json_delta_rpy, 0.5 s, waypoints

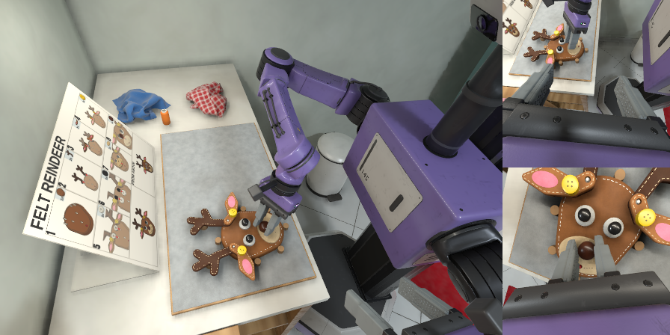R 418 19 57, 30 23 -92, 60 -80 0, 27. L 302 254 240, 17 -82 -55, -98 -9 -18, 94. Base. Camera 539 332 661, -15 -63 -76, -98 17 6

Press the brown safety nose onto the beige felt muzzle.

{"right": {"position": {"x": -0.2, "y": -0.1, "z": 8.8}, "rotation": {"roll": -0.2, "pitch": 0.3, "yaw": 0.0}, "grip": 0.44}, "left": {"position": {"x": 0.1, "y": -0.2, "z": -0.2}}}
